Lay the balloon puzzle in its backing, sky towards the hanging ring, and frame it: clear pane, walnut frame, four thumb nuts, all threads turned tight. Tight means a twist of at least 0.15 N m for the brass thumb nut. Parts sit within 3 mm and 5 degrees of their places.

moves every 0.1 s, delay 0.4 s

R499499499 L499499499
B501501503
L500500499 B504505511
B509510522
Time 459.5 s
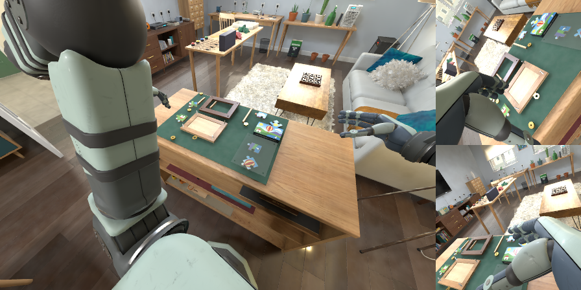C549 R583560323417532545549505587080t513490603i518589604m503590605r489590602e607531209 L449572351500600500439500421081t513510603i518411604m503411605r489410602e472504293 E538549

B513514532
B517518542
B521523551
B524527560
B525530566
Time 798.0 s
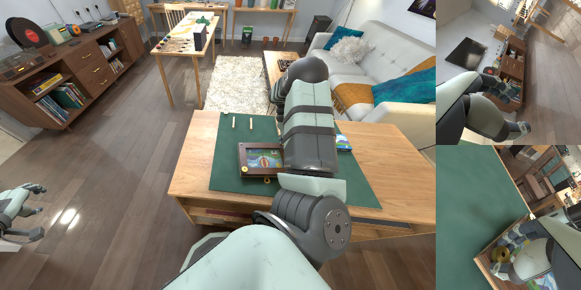C552 R578634359501600500519500402022t511520605i521554606m506555605r492536547e551541333 L367609284469591528527537411040t512487605i520435605m505435605r492466555e391539186 E466552

Rt500498500i499504500m500504500r500499505
Rr500499504
Rr500499504
hold
hold
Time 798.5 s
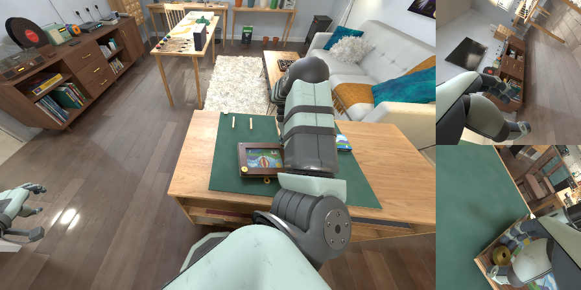C552 R578634359500600500519500402038t513513605i521564606m506565605r492535550e551541333 L367609284469591528527537411040t512487605i520435605m505435605r492466555e391539186 E466552

R500495500500478500500
R500491500500456500500
R498488499500447500500
R499489498500447500500e458477484
R500493499500447500500
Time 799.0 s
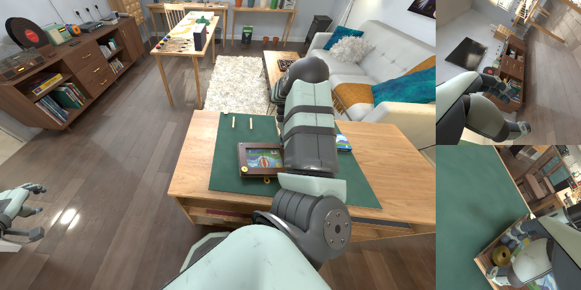C552 R578634359500600500519500402039t512513605i520565606m506565605r492533555e551541333 L367609284469591528527537411040t512487605i520435605m505435605r492466555e391539186 E466552

R501497499500448500500
R502499500500448500500
R501500500500447500500
R500500500500447500500
R500499500501447500500
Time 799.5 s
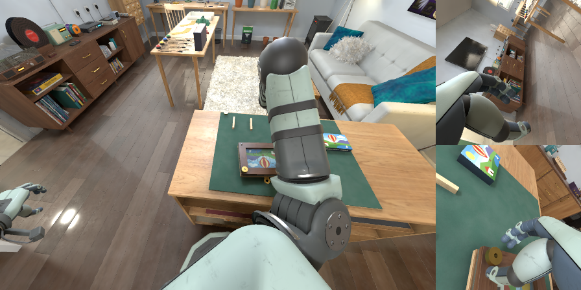C552 R578630359500600500590500457039t512513605i520565606m506565605r492533555e531530326 L367609284469591528528537411040t512487605i520435605m505435605r492466555e391539186 E466552

R501500500501449500500
R501500500500450500500e529494499
R501500500500452500500e523503505
R501499500501455500500e528508508
R501499500501454500500
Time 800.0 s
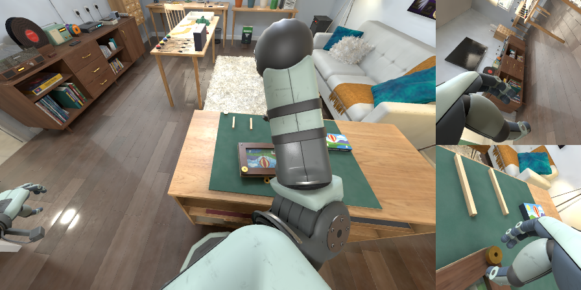C552 R578630359500600499586501551039t512513605i520565606m506565605r492533555e530522319 L367609284469591528528537411040t512487605i520435605m505435605r492466555e391539186 E466552

R502499500500451500500
R502499499500448500500
R501499499500447500500
R500500500500447500500
R500500499500447500500
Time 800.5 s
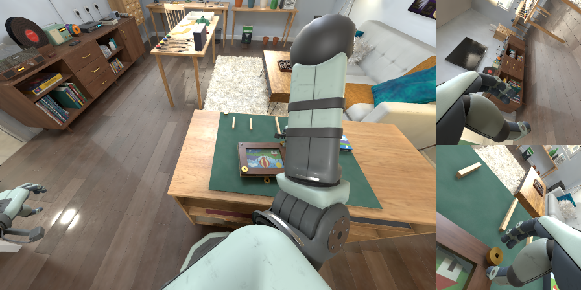C552 R578629358500600500515500599039t512513605i520565606m506565605r492533555e548522320 L367609284469591528527537411040t512487605i520435605m505435605r492466555e391539186 E466552

R500500499500446500500
R500500498500447500500
R501500498500447500500e520524504
R501499498500448499500e521522502
R501499499500447499500e516522503
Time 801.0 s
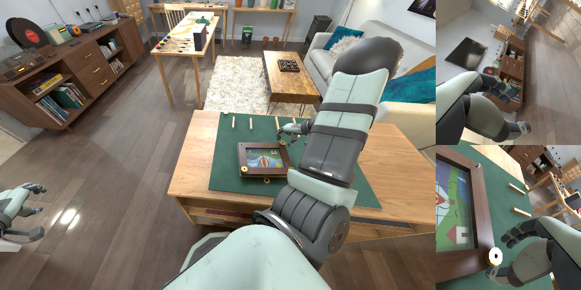C552 R578630359500600500426500567039t512513605i520565606m506565605r492533555e569530321 L367609284469591528527537411040t512487605i520435605m505435605r492466555e390539186 E466552

R501499499499447499500
R500499499499455500500
R500499499499476500500
R500499498
hold
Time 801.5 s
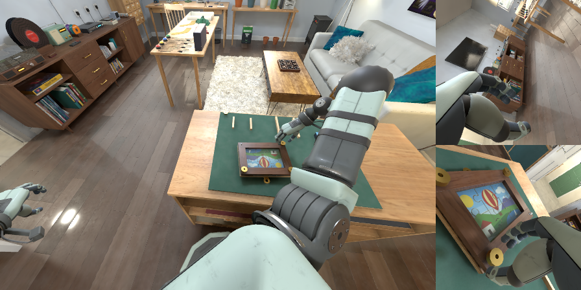C552 R578630359500600501404500474039t512513605i520565606m506565605r492533555e578543323 L367609284469591528527537411040t512487605i520435605m505435605r492466555e390539186 E466552

hold
hold
R499503499
R499507500t500502500i500498500m500499500
R499509500t500505500i500494500m500495500
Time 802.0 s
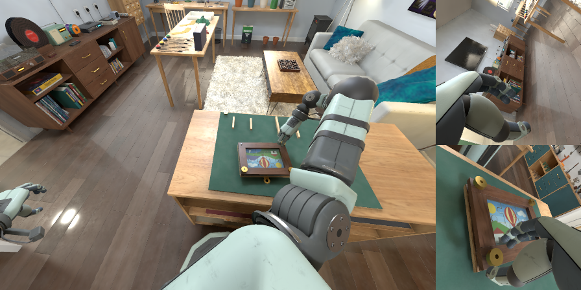C552 R578630359500600500422500437039t512513605i520565606m506565605r492533555e579549326 L367609284469591528527537411040t512487605i520435605m505435605r492466555e390539186 E466552

R499509500t500505500
Rt500505500i500494500m500495500
R500501499t500505500i500494500m500495500
Rt500504500i500494500
Rt500504500i500494500m500495501
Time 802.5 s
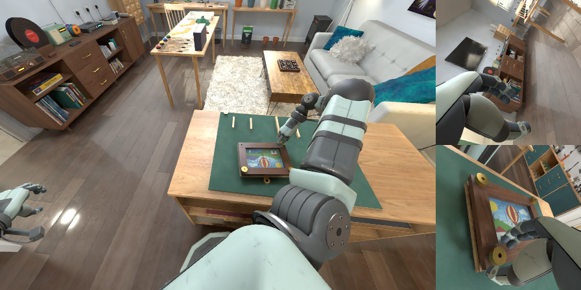C552 R578632359500600500422500437036t513515605i520563606m506564605r492533555e578550327 L367609284469591528527537411040t512487605i520435605m505435605r492466555e390539186 E466552

Rt500505500i500498499m500495500
Rt500500499i500499499m500495500
Rt500501499i500497499m500499499
Rt500506499i499494499m499497499
R500499499501503500500t501511498i499492498m499495498r500500498
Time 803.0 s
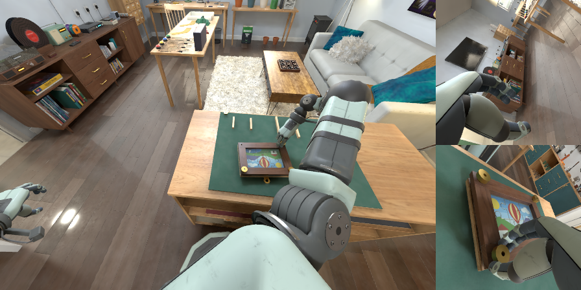C552 R578634359500600500422500437023t513521605i520555606m506557605r492533555e578551327 L367609284469591528527537411040t512487605i520435605m505435605r492466555e390539186 E466552

R501499499501522500500t501513497i499492498
R501499500500542500500i499492498m500495498r500500497
R501499500500552500500
R501499500501553500500t502512497i498491498m500494498r500500498e499470486
R501499500501553500500r500500498
R501498500501553500500i498490497r500500498
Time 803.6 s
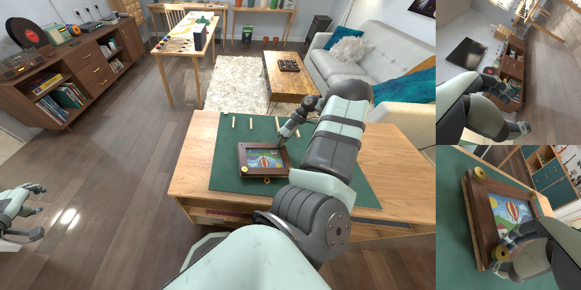C552 R578634359500600500414500448019t512522604i520554606m505554605r492534554e579550326 L367609284469591528527537411040t512487605i520435605m505435605r492466555e390539186 E466552

R502499500501553500500t502513497r500500498
R502499500501553500500
R502499499500552500500r500500498e476479498
R502499499500552500500e467483504
R501499500501552500500
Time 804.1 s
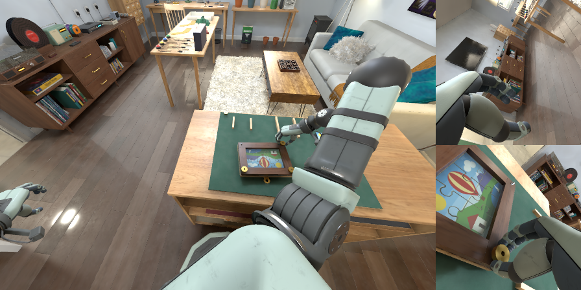C552 R578634359500600500410500543019t512523604i520555606m505554605r492534551e578535319 L367609284469591528527537411040t512487605i520435605m505435605r492466555e390539186 E466552

R501499500501550499500r500501499
R501499499501546500500
R501500499501543500500
R501500499500542500500
R500500499500543500500r500501499
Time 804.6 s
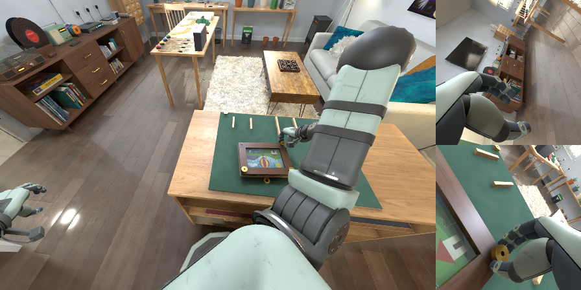C552 R578634359500600500487500599019t512522605i520554606m505554605r492534549e564524318 L367609284469591528527537411040t512487605i520435605m505435605r492466555e390539186 E466552

R501500499500544500500
R501500499500547501500
R501500499501551501500
R500500499501553500500
R500500499500553500500t504512497i499492498m500495498r499501500
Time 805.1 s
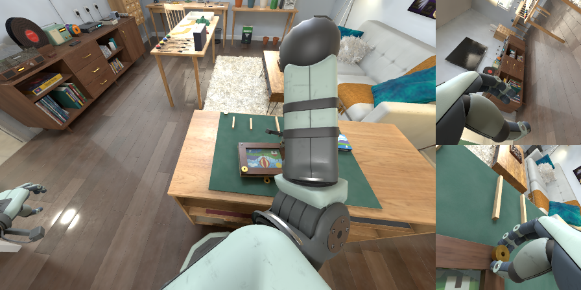C552 R578634359500600500563500577019t511522605i520554606m505554605r492535548e536524322 L367609284469591528527537411040t512487605i520435605m505435605r492466555e391539186 E466552

R500500499500553500500t504510497i499493498m500496498
R500500499500553500500t504512497i499492498m500495498
R500500499500554500500t503513497
R499500499501553501500
R500500500501553501500i499490497
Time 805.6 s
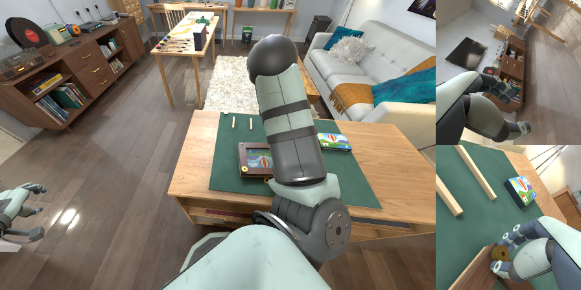C552 R579634359500600500600500494019t511522605i520554606m505554605r492536547e526530325 L367609284469591528527537411040t512487605i520435605m505435605r492466555e391539186 E466552

R500500500500551501500t502511497i499491497
R500500499500536500500t501505499i499496499m500498499
R500500499500514500500t500499500i499500500m500501500
Ri499501500
Rt500499500i500501500m500501500
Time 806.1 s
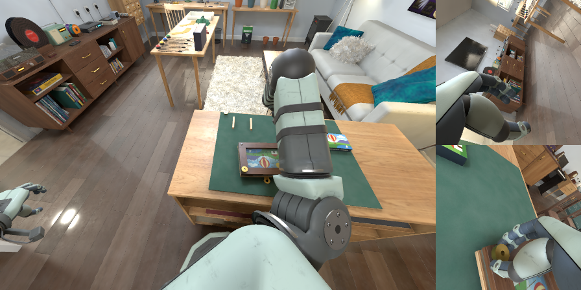C552 R578634359500600501549501413019t513523605i520555606m506554605r491536547e543538331 L367609284469591528527537411040t512487605i520435605m505435605r492466555e391539186 E466552

Ri500501500m500501500
Rt500498500i500502500m500502500
Rt500495500i500507500m500506500r500499502
Rt500492500i500509499m500509500r500499504
Rr500499504
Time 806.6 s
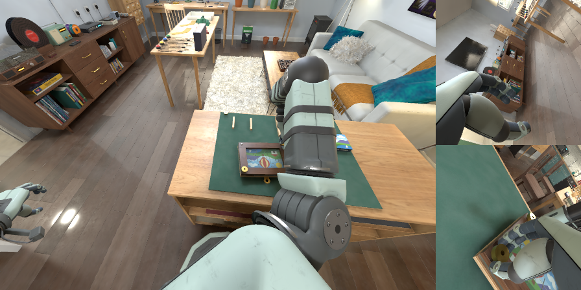C552 R578634359500600500519500402022t512521605i520556606m506556605r491536547e550541333 L367609284469591528527537411040t512487605i520435605m505435605r492466555e391539186 E466552

Rt500497500r501499505
Ri500501500r501499504
Rr500499504
Rr500499502
hold
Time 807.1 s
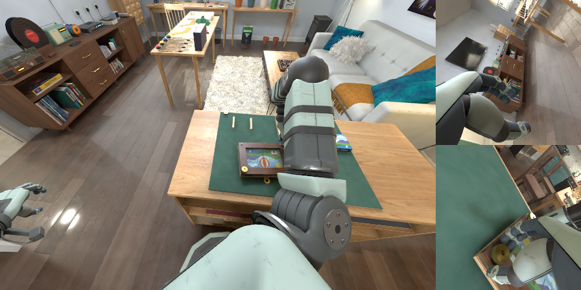C552 R578634358500600500519500402038t512514605i520565605m506564605r491535551e550541332 L367609284469591528527537411040t512487605i520435605m505435605r492466555e391539186 E466552

hold
R500495500500477500500
R500491500500454500500
R499488499500446500500
R500489498500446500500e456479484
R501493498500445500500e461482482
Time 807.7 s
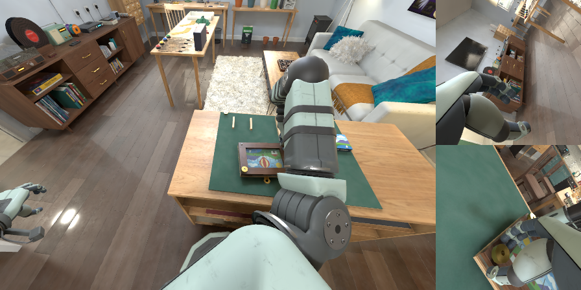C552 R578634358500600500523500403039t512514605i520565605m506565605r492534555e550541332 L367609284469591528527537411040t512487605i520435605m505435605r492466555e390539185 E466552

R501497499500445500500e471485483
R501499500500446500500
R500500500500445500500
R500500500500446500500
R501500500501446500500
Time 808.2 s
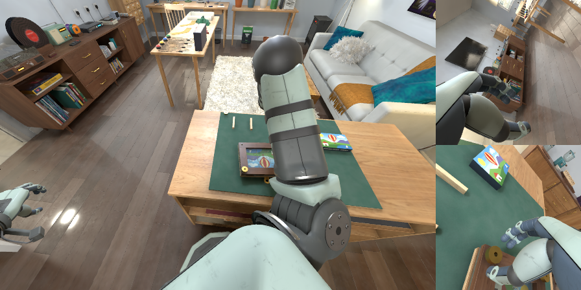C552 R578630359499600500595501469039t512514605i520565605m506565605r492534555e529530325 L367609284469591528528537411040t512487605i520435605m505435605r492466555e391539186 E466552

R501500500501449500500e525491499
R501500500500452500500e521500504
R501499501500454499500e532501505
R501499501501456499500
R501499500501456500500
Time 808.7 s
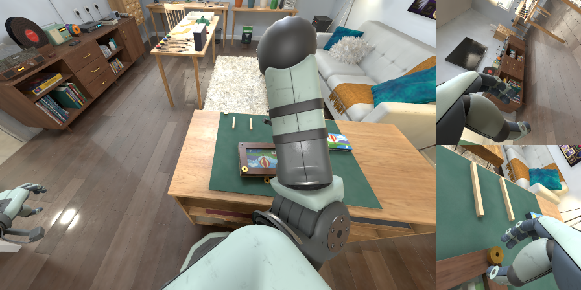C552 R577630358499600500577501564039t512514605i520565605m506565605r492534555e529522319 L367609284469591528527537411040t512487605i520435605m505435605r492466555e391539186 E466552

R502500499500452500500
R501499499500447500500
R500499499500444500500
R499499499500444500500
R500500499500445500500
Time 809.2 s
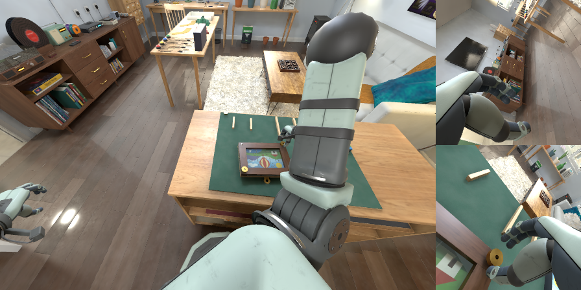C552 R577630359500600500503500600039t512514605i520565605m506565605r492534555e550521320 L367609284469591528527537411040t512487605i520435605m505435605r492466555e390540186 E466552

R500500499500445500500
R500500498499445500500
R501500498499446499500e516526507
R501500498500445499500e516524504
R501499499500448500500
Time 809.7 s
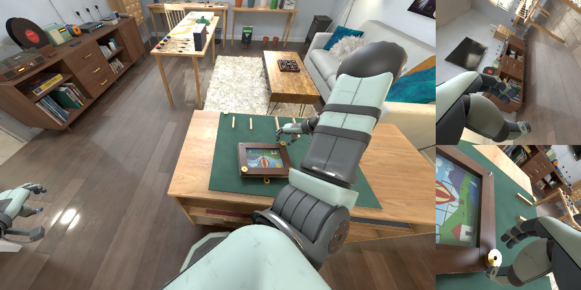C552 R577630359500600500415500553039t512514605i520565605m506565605r492534555e571530320 L367609284469591528527537411040t512487605i520435605m505435605r492466555e390539186 E466552

R501498499499469500500
R501499498500489499500
hold
hold
R499499499
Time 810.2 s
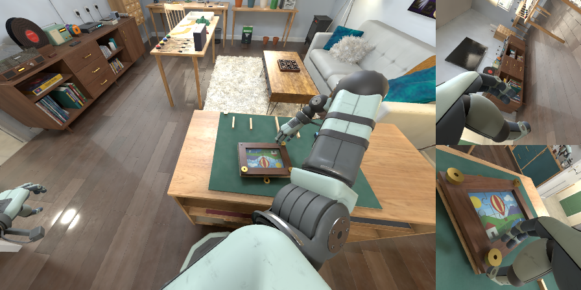C552 R578630359500600500408500460039t512514605i520565605m506565605r492534555e579544324 L367609284469591528527537411040t512487605i520435605m505435605r492466555e390539186 E466552

hold
R500501500
R500505500
R500508499t500504500i500496500m500496500
R500509500t500505500i500495500m500495500
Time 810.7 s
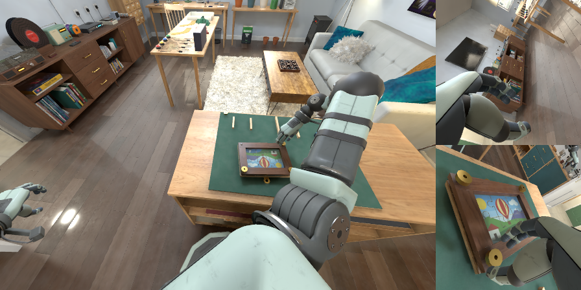C552 R578630359500600501410501457039t512514605i520565605m506565605r492534555e578545325 L367609284469591528527537411040t512487605i520435605m505435605r492466555e390539186 E466552

R500507500t500505500i500495500m500495500
Rt500505500i500495500m500495500
Rt500505500i500495500m500495500
Rt500505500i500495500m500494500
Rt500505500i500494500m500494500
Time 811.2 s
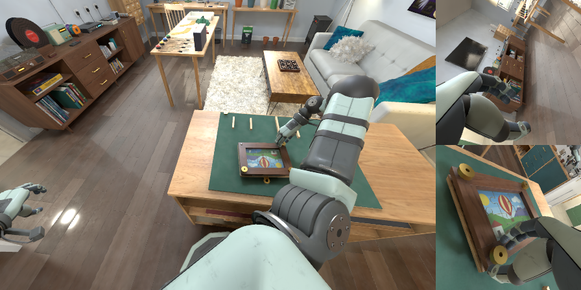C552 R578634359500600501410501457032t512517605i520562605m506562605r492534555e578548326 L367609284469591528527537411040t512487605i520435605m505435605r492466555e390539186 E466552

Rt500500499i500494500m500494500
Rt500502499i499499499m500499499
Rt501508498i499498499m499497498
Rt501514497i499496499m499496498r500500498
R501499499500512501500t502515496i499494498m499494497
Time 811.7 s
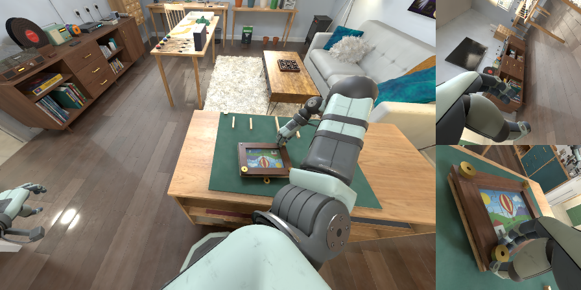C552 R578634359500600501410501457021t512521605i521555606m506555606r492534555e578548326 L367609284469591528527537411040t512487605i520435605m505435605r492466555e390539186 E466552

R500499499500534501500t501514496i499493498m500494498r500500497
R500499499500549500500m500493498
R501498500501554500500r500500498e496470487
R501498500501555500500r500500498
R501499500501554500500
R502499500501553500500r500500498
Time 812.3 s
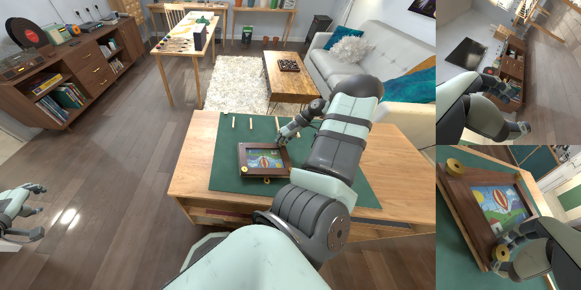C552 R578634359500600500402500479018t512523604i520555605m505554605r492534553e579545324 L367609284469591528527537411040t512487605i520435605m505435605r492466555e390539185 E466552

R502498500501554500500
R502499500500555500500r500501498e468481501
R502499500500554500500
R501499499501552500500
R501499499501548500500
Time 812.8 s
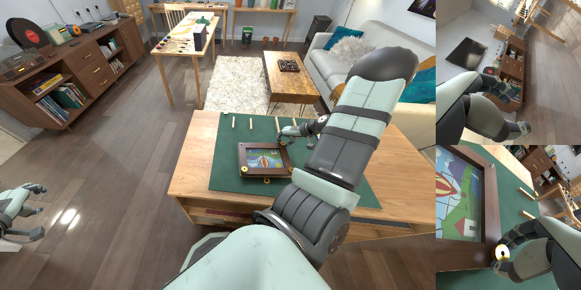C552 R578634359500600500431500572018t512523604i520555605m505554606r492534550e575530318 L367609284469591528527537411040t512487605i520435605m505435605r492466555e390539186 E466552

R502500499500545500500i498493498m500494497r500501499e456494505
R502500499500543500500e461497504
R502499498501542500500
R502500498500545500500
R501500498500550500500
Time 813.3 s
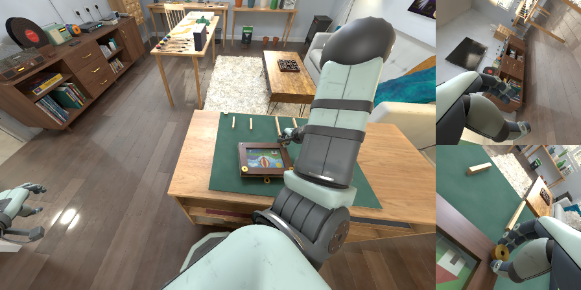C552 R578634359500600500521500598018t512523604i520555605m505554606r492535548e554522320 L367609284469591528527537411040t512487605i520435605m505435605r492466555e391539186 E466552

R501499498500554499500
R501500498500555500500
R501500498501555500500
R500500498500555500500
R500500498500555500500
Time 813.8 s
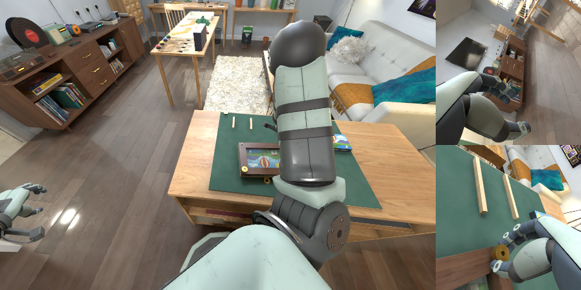C552 R579634358499600500587501550018t512523604i520555605m505554605r492535547e533525322 L367609284469591528528537411040t512487605i520435605m505435605r492466555e391539186 E466552

R500500498500555500500
R500500498500554501500
R499500498500555501500
R499500498500544501500t501507499i500496499m500497499
R500499498500523500500t500501500i500499500m500499500
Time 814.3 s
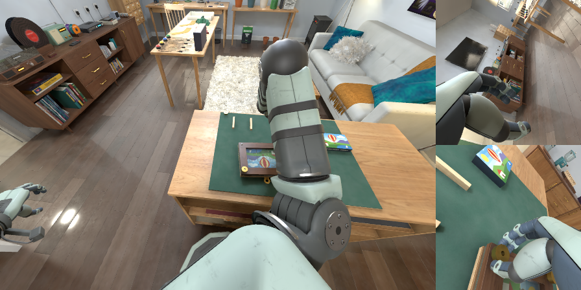C552 R578634358500600501587500451018t512523604i520555605m505554605r492535547e534533328 L367609284469591528527537411040t512487605i520435605m505435605r492466555e391539185 E466552

R499499498t500499500i500501500m500501500
Rm500501500
Rt501500500i500502500m500502500
hold
Rt500496500i500505500m500505500
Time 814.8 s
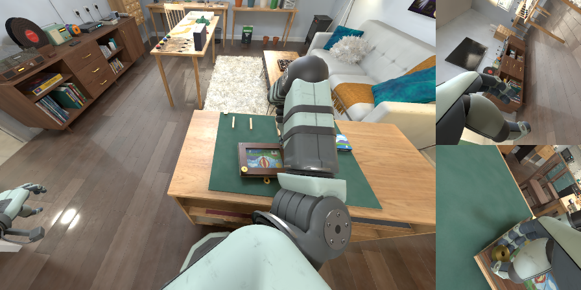C552 R578634358500600500524500403020t511522605i520554605m505554605r492535547e550540332 L367609284469591528527537411040t512487605i520435605m505435605r492466555e390539185 E466552

Rt500492500i500508500m500509500r500499503
Rt500491500r500499504
Rt500496500m500506500r500499505
Rr500499505
hold
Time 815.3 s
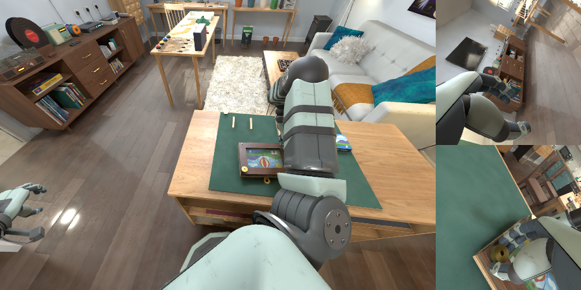C552 R578634358500600500524500403027t512519605i520559605m505558605r492535547e550541332 L367609284469591528527537411040t512487605i520435605m505435605r492466555e390539185 E466552

Rr500500503
hold
hold
R500488500
R499476501500497500500i500501500
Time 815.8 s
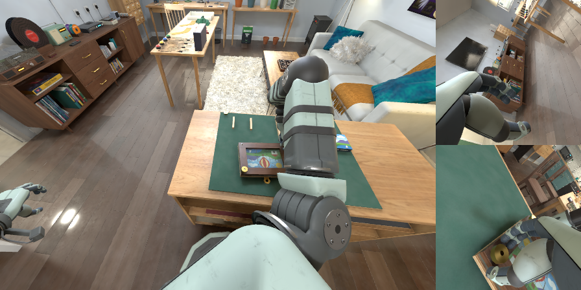C552 R578634358500600500524500403039t512513605i520565605m506565605r492534555e550541332 L367609284469591528527537411040t512487605i520435605m505435605r492466555e390539186 E466552

R491475508500488497500
R482482515501478493500
R477489520502472491500
R476493521503470492500
R477495520503470492500
R479495520504471492500
